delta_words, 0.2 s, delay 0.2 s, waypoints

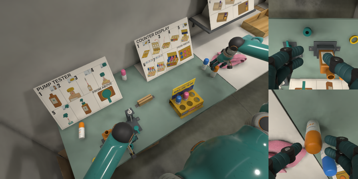R 478 845 736, -4 98 21, -99 0 -16, 38, tips 0 -28 145, 12 27 147, -12 27 146. L -99 757 232, -10 98 17, -88 -1 -47, 32, tips 0 25 146, 12 -24 146, -12 -25 147. Base. Camera 945, -6 82 57, 100 7 0

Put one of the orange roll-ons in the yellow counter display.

R down 5 near 1 tipaway 0 close 8t500504500i500495500m500495500 L right 1 tipaway 0 open 1t500499500i500499500m500500500 B500500500
